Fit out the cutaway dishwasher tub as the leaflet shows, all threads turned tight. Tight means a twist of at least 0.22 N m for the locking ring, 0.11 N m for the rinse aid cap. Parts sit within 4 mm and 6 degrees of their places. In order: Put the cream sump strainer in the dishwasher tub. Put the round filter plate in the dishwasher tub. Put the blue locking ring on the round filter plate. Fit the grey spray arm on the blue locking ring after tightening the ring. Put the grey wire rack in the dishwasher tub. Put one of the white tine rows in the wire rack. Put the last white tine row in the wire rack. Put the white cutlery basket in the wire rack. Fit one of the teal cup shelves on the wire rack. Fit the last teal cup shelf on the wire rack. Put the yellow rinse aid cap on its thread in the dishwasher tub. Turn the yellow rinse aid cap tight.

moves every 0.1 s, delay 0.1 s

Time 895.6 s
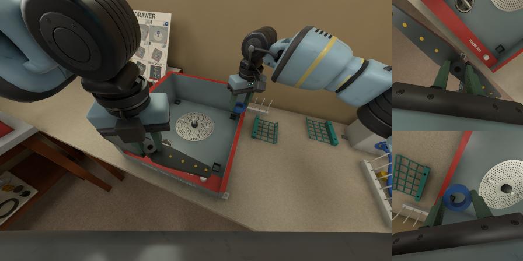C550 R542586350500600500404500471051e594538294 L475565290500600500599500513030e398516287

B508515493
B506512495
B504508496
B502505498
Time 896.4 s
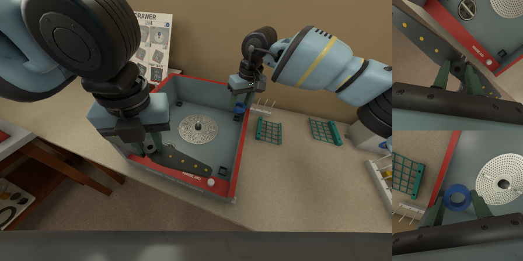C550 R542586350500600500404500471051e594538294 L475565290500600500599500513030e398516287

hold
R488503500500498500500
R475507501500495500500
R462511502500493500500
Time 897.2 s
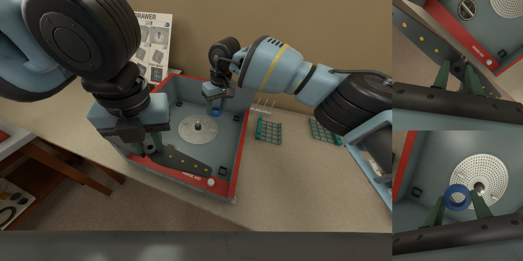C550 R517593351500600499410500456051e577541299 L475565290500600500599500513030e398516287

R463517501500493501500
R477517501
R488516500501498500500
R495510500
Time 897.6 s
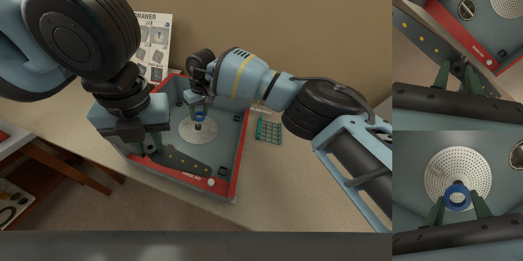C550 R503600352500600499415499448051e561544300 L475565290500600500599500513030e398516287

hold
hold
hold
hold
R501510500
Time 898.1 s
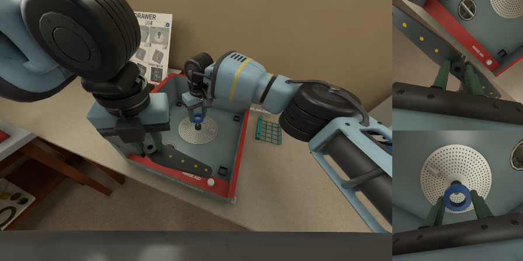C550 R502602351499600499415499447051e560546300 L475565290500600500599500513030e398516287

R501520500499500500500
R502523500
R501519500
R501514500
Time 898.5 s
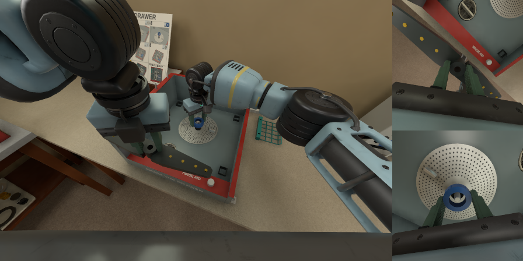C550 R503609351499600498415499447051e559549300 L475565290500600500599500513030e398516287

R500510500500501500500
R500505500500509500500
R500502500500519500500
R500500500500524500500
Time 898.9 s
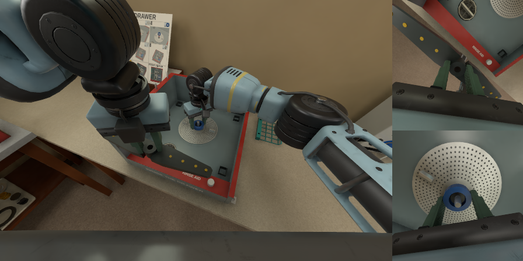C550 R503613351499600498410499456051e559552300 L475565290500600500599500513030e398516287

R500500500500524500500
R500500500500516500500
hold
hold
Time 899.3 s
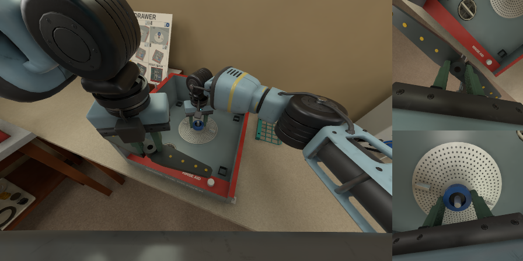C550 R503614351499600499401499483051e559552300 L475565290500600500599500513030e398516287

R500505500
R500510500
R500508500501500500500
R500504499501504500500
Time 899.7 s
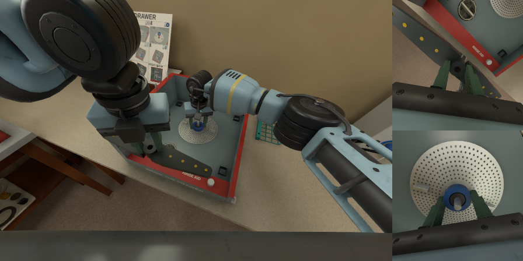C550 R503615352499600499402499483051e559553300 L475565290500600500599500513030e398516287

R500504500500524500500
R500504500499545501500
R500504500500555501500
R500504500500557501500
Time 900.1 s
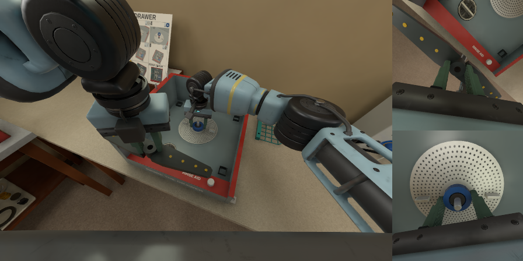C550 R503616352499600500402499518051e559553300 L475565290500600500599500513030e398516287

R500503500499558501500
R500503500500558501500
R500503500500558501500
R500503500500558501500
